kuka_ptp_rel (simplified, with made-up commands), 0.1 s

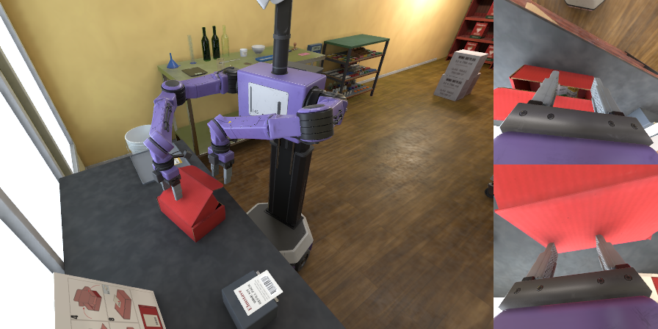R joints 92 22 80 72 -55 -99 82, 586 -95 130, -1 0 -100, 4 100 0, 70. L joints 107 19 70 109 -60 -85 109, 417 -1 144, 9 0 -100, 4 100 0, 60. Torso joints 764. Base. Camera 908 563 763, -60 -52 -61, -65 76 -2

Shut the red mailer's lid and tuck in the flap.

R: PTP_REL {A1 -0.09, A2 -0.19, A3 0.02, A4 -0.50, A5 0.03, A6 -0.01, A7 -0.30}
R: GRIP(70.5)
L: PTP_REL {A1 -0.91, A2 -0.54, A3 -0.38, A4 -1.63, A5 -0.64, A6 0.51, A7 -1.11}
